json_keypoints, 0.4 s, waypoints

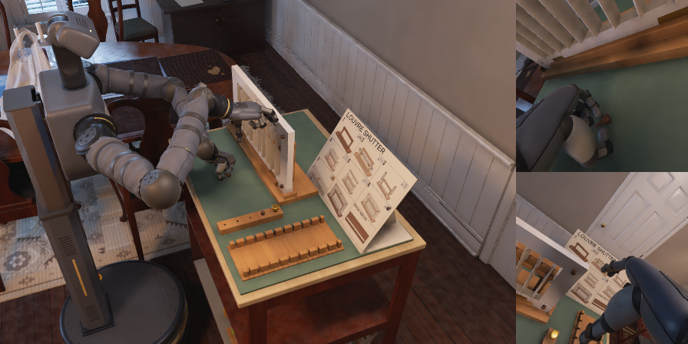R 519 -286 355, 34 -2 -94, 94 -4 34, 96, tips 15 -12 123, 24 105 125, 6 106 125, -10 41 66, -21 39 59. L 490 -47 6, 0 0 -100, -79 -62 0, 8, tips 17 -30 107, 18 -63 108, 6 -43 74, -10 -40 66, -21 -39 59. Base. Camera 47 -1435 1191, 30 72 -63, 92 -39 -1
{"right": {"points": [478.9, -283.9, 468.3, 464.9, -283.4, 335.8, 573.9, -288.4, 375.0], "thumb": [15.2, -11.7, 123.2], "index": [24.1, 104.9, 124.6], "middle": [6.3, 106.4, 125.1], "ring": [-9.5, 40.5, 66.0], "little": [-20.9, 39.2, 59.2]}, "left": {"points": [490.0, -47.3, 125.9, 479.1, -55.4, 5.8, 501.1, -38.1, 5.9], "thumb": [17.2, -30.4, 106.5], "index": [18.0, -63.2, 107.8], "middle": [6.3, -43.4, 74.1], "ring": [-9.8, -40.1, 65.9], "little": [-21.3, -39.0, 59.3]}, "base": [0.0, 0.0, 0.000]}

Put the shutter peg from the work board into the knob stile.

{"right": {"points": [482.7, -291.8, 495.7, 481.2, -274.3, 368.8, 565.6, -277.5, 399.0], "thumb": [15.4, 5.9, 124.4], "index": [24.0, 85.7, 125.4], "middle": [6.3, 89.0, 125.2], "ring": [-9.6, 39.9, 65.3], "little": [-20.3, 38.5, 58.6]}, "left": {"points": [488.7, -45.7, 126.7, 480.8, -51.4, 6.7, 496.8, -38.9, 6.7], "thumb": [17.2, -35.4, 106.5], "index": [18.0, -55.4, 108.0], "middle": [6.3, -43.4, 74.0], "ring": [-9.9, -40.1, 65.9], "little": [-20.6, -39.1, 59.3]}}
